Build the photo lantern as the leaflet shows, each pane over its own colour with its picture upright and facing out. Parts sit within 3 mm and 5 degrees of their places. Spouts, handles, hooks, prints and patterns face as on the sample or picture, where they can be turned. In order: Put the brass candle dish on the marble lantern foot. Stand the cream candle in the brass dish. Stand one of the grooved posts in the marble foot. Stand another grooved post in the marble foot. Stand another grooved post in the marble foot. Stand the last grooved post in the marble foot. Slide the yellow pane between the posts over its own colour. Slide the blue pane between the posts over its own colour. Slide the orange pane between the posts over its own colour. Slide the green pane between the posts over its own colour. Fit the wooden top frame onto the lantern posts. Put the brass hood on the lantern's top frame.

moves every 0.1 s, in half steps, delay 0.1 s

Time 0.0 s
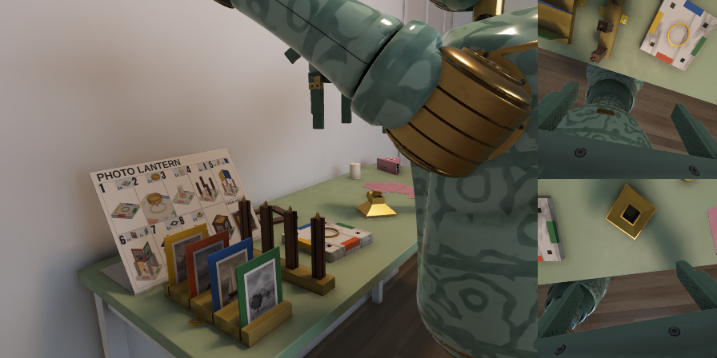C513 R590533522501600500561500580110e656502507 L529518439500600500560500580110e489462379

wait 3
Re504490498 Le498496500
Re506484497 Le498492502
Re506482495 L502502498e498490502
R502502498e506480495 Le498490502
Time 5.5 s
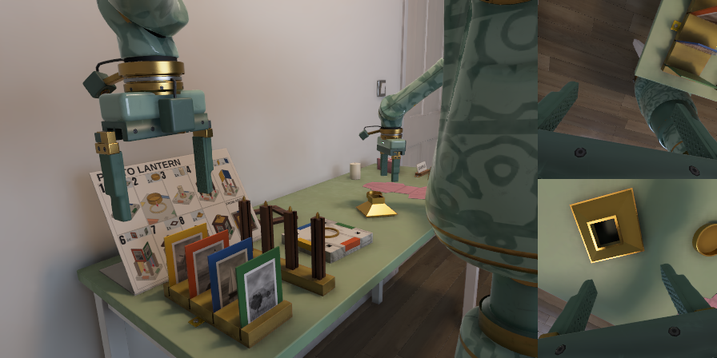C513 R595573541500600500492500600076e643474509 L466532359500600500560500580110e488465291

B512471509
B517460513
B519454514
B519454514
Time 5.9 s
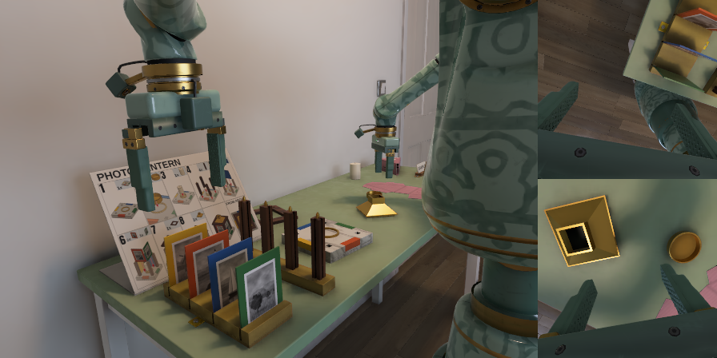C513 R593573556500600501489499599076e643474522 L470532369500600500558500582110e493465300

B516460513
B511472509
B505487504
hold
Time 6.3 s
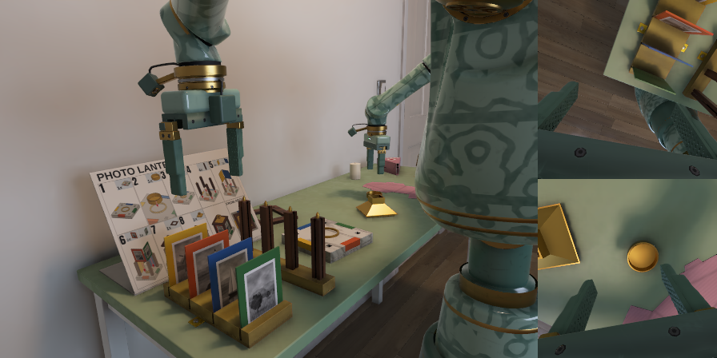C513 R592574572500600500486500599076e642474542 L475532382500600500555500583110e501465314

hold
hold
hold
hold
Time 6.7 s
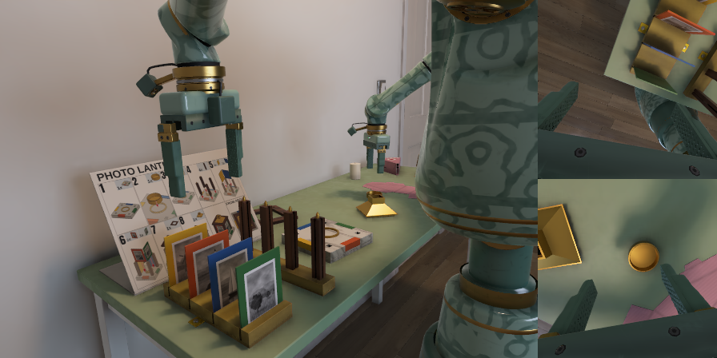C513 R592573571500600501486499599076e642474543 L475532381500600500555500584110e501465314

hold
hold
hold
hold
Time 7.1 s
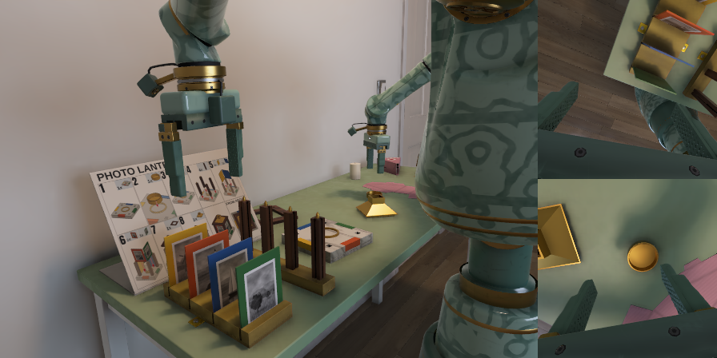C513 R592573571500600500486500599076e642474543 L475532381500600500555500583110e501465315

R503516510500492500500
R504534518500482500500
R505548524500474500500
R507552525500472500500
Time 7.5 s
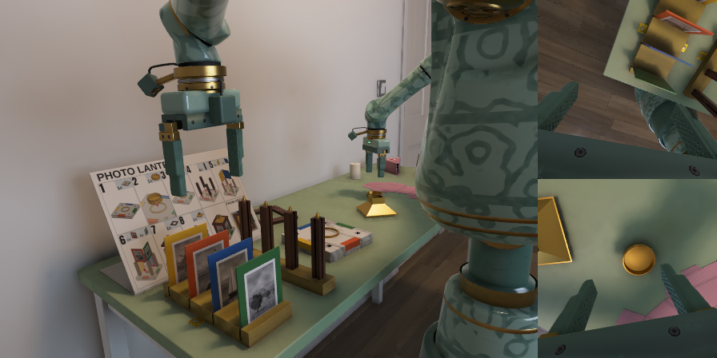C513 R593578574500600500477500597076e640476543 L475532381500600500555500583110e501465315

R506544521500478500500
R504530516502484500500
R503514508
R502502502500498502500
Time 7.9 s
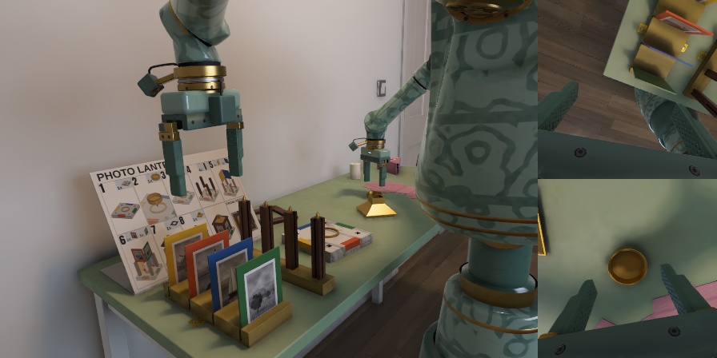C513 R594587578501600500462500592076e634483542 L475532381500600500555500583110e501465315

hold
R500500500500500500500
hold
hold
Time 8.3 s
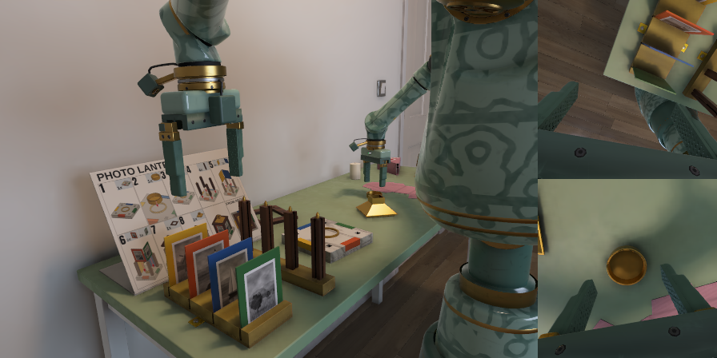C513 R594587578500600500462500592076e634483542 L475532381500600500555500584110e501465315

R500522498
R500544498
R502546500
R500538500
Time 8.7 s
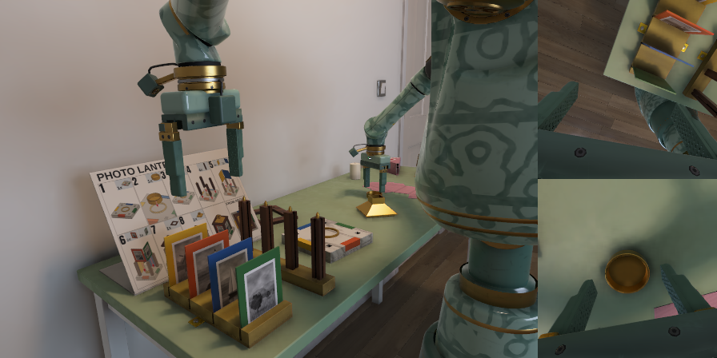C513 R594593578500600500462500592076e631487542 L475532381500600500555500583110e501465315

R500526498
R502516500
hold
hold
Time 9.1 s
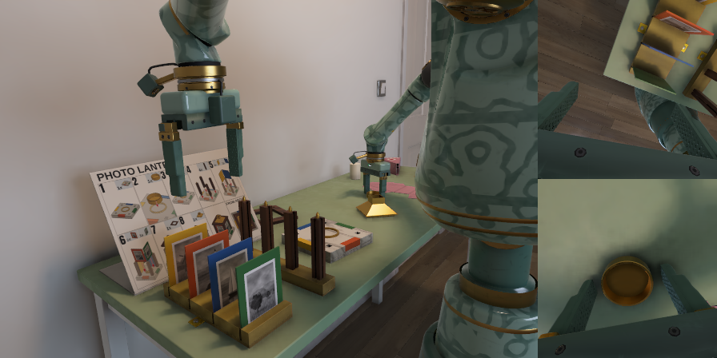C513 R594598578500600500462500592076e628492540 L475532381500600500555500583110e501465315

hold
R500500500500500500460
R500500500500500500460
R500498498500500500460
R500498498500500500490
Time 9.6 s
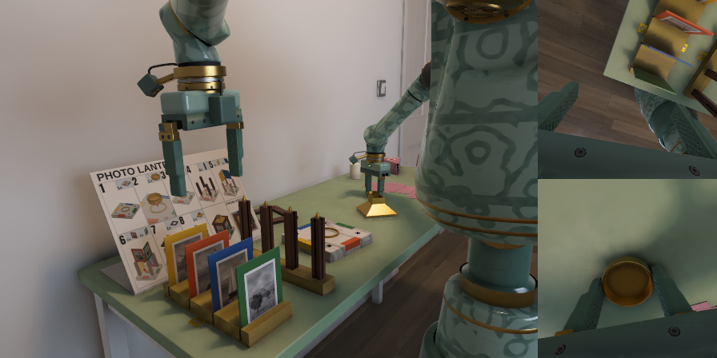C513 R594599578500600500462500592055e628492540 L475532381500600500555500584110e501465315

R502498500500500500490
R502500500500500500490
hold
R500498500
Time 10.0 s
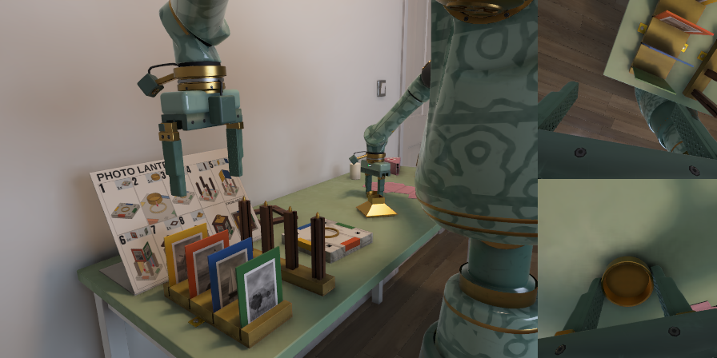C513 R594599578500600500462500592055e628492540 L475532381500600500555500583110e501465315

hold
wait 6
R500474498
R500446498e524454513
R500420500
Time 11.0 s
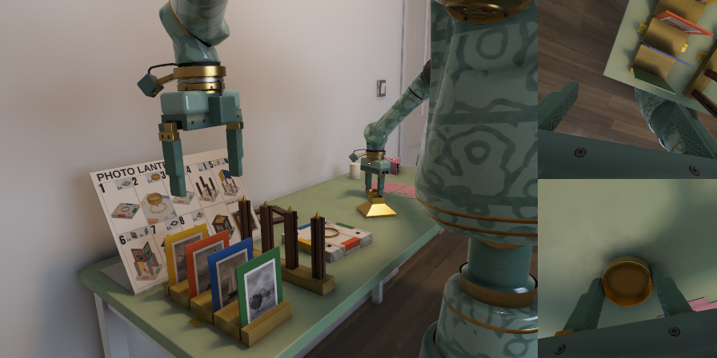C513 R594595578500600500462500592055e629490541 L475532381500600500555500583110e501465315

R497408494
R480428466500498500500
R460458436500496500500
R446484418500496500500
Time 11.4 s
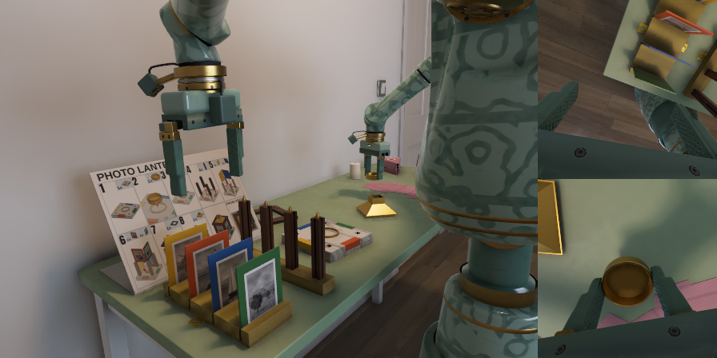C513 R591579573500600501461499592055e638479543 L475532381500600500555500584110e501465315

R442500412498496500500e472494505
R441506410498494500500
R441506410
R443506410498496500500
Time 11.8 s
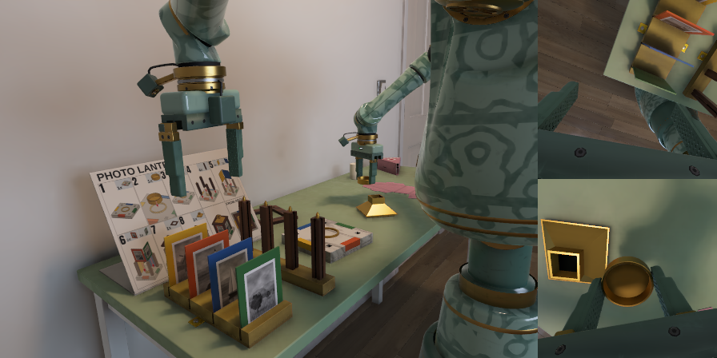C513 R578579554500600500458499591055e633477544 L475532381500600500555500584110e501465315

R443506410498494500500
R441506410500494500500
R441504410500496500500e431506494
R443504410498496500500
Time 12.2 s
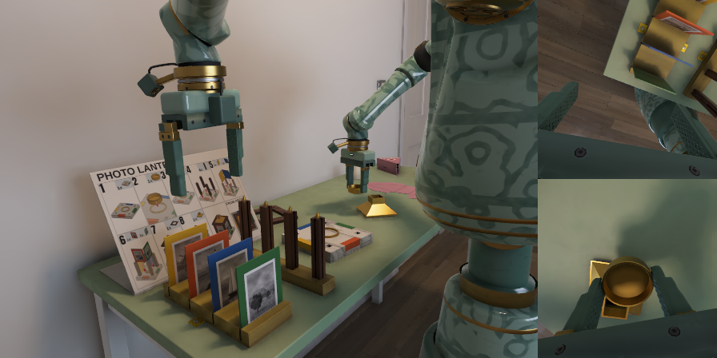C513 R565581534500600500454500589055e622479543 L475532381500600500555500584110e501465315

R444506412498494500500
R444506412
R443506410500496500500
R441504410500494500500
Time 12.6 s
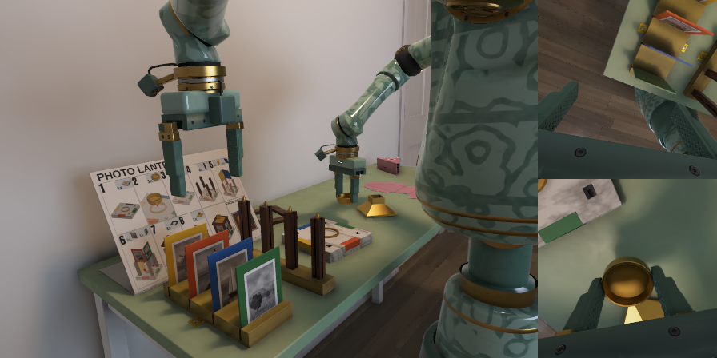C513 R553582514500600500452500587055e606482540 L475532381500600500555500583110e501465315

R442504412e419514463
R444506412500496500500e421514457
R446506412500494500500e426516452
R446504416e434516449
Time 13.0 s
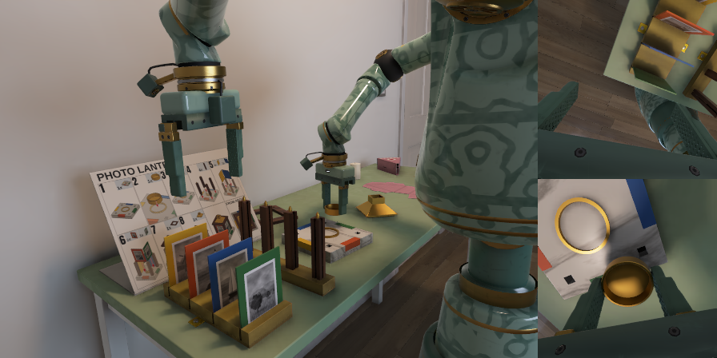C513 R540584494501600501448500585055e588485531 L475532381500600500555500584110e501465315

R451506425498496502500e442516450
R468512451e464518464
R487520477500498500500
R497514494
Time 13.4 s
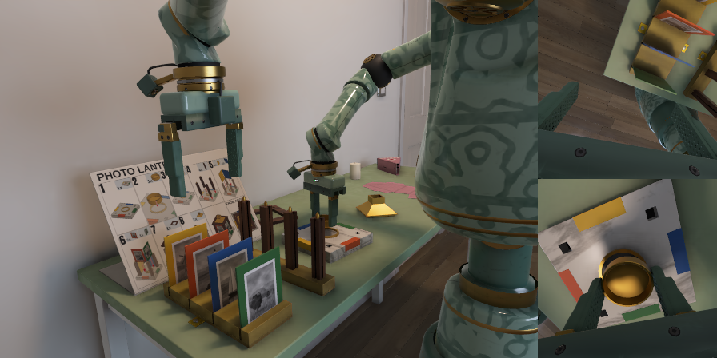C513 R531586481500600500446500584055e576489521 L475532381500600500555500583110e501465315

hold
hold
hold
R502498500
R506498499
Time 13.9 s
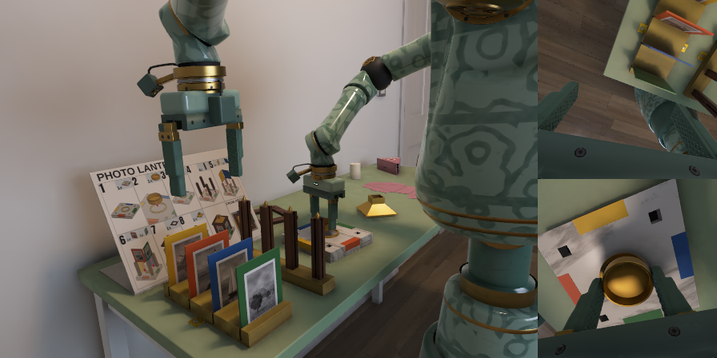C513 R531588480500600500446500584055e575491519 L475532381500600500555500583110e501465315

R510500499
R508502499
R506506499
R504508500
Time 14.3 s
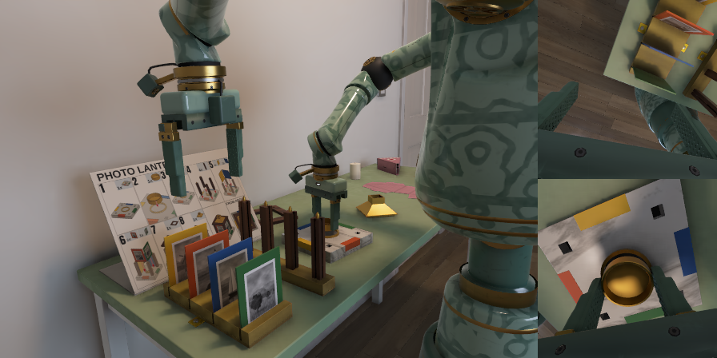C513 R533588480500600500446500584055e576491520 L475532381500600500555500584110e501465315

R500508500
R500508500
R500508498
R500508498
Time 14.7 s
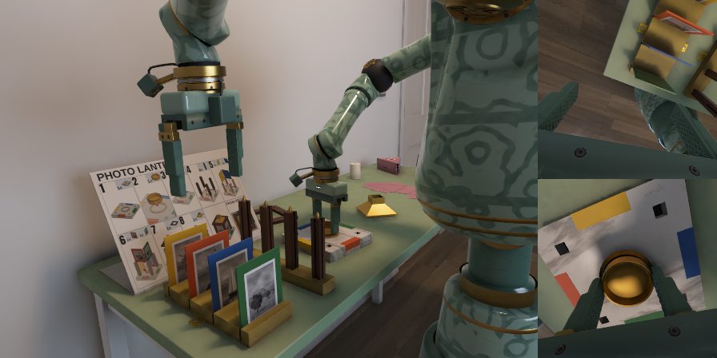C513 R533591480500600500446500584055e576492519 L475532381500600500555500584110e501465315

R500508500
R502508500
R502510500
R500498500
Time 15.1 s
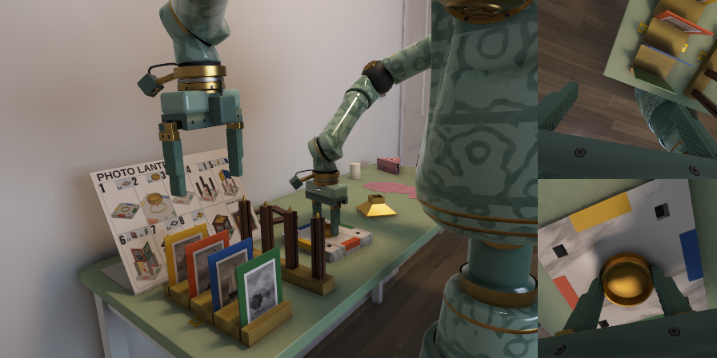C513 R533592480500600500446500584055e576493518 L475532381500600500555500583110e501465315

hold
hold
R502500500
hold
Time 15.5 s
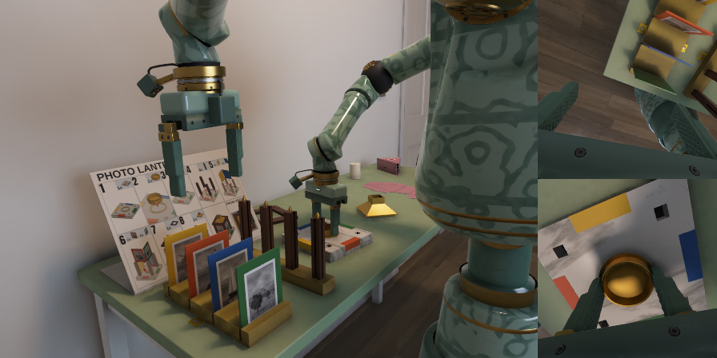C513 R533592480500600500446500584055e576493519 L475532381500600500555500583110e501465315

hold
R502500500500500500513
hold
hold
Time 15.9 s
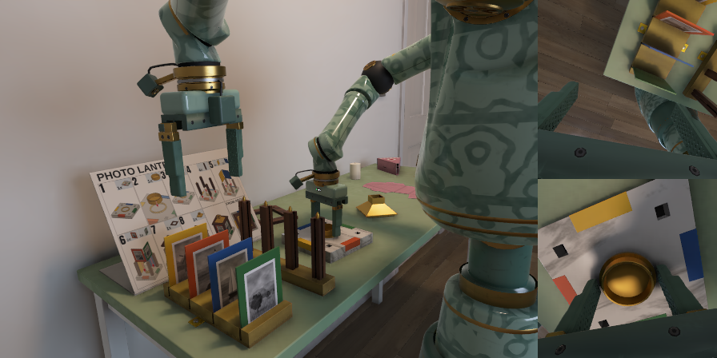C513 R533592480500600500446500584068e576493519 L475532381500600500555500583110e501465315

hold
R500494500
R500476500
R505458506
R524458532
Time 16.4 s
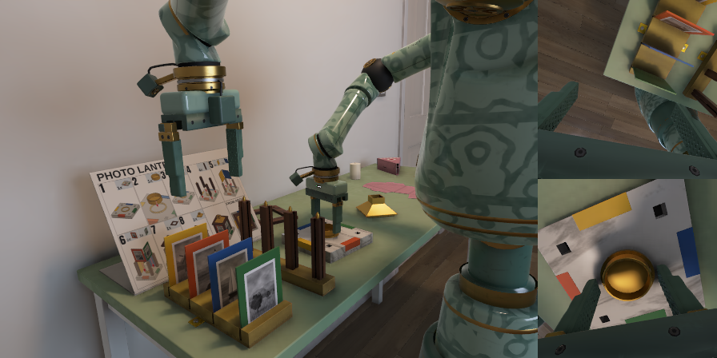C513 R533588480500600500446500584068e576492519 L475532381500600500555500583110e501465315

R545470559
R559482574
R564490581
R564494583
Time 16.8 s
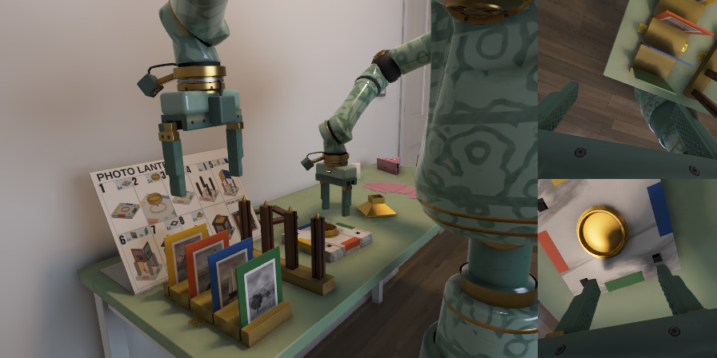C513 R543582493500600500446500584068e586486530 L475532381500600500555500583110e501465315

R564496581
R564496581e578478533
R564494583
R564494583500502500500
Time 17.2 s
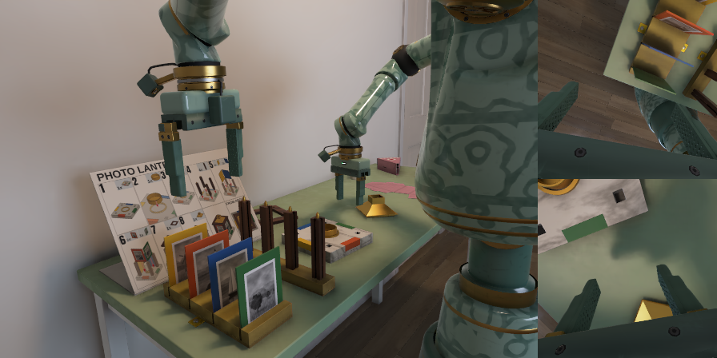C513 R557581512500600500446500584068e604482539 L475532381500600500555500584110e501465315

R564496583
R564494583e586494510
R562494584502500500500e583498505
R564494583e570494500
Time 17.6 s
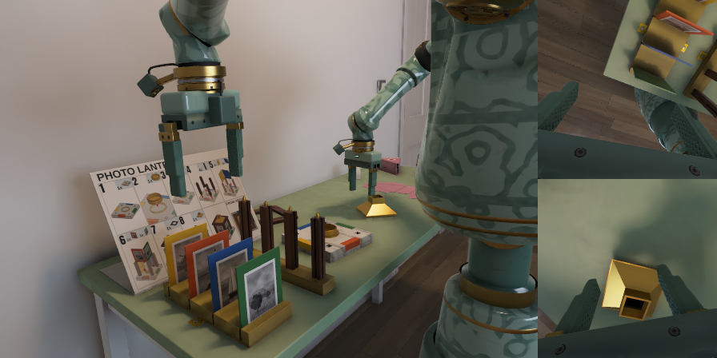C513 R571580531500600499446500584068e623479543 L475532381500600500555500584110e501465315

R564494583
R564494583
R564496583
R564494583
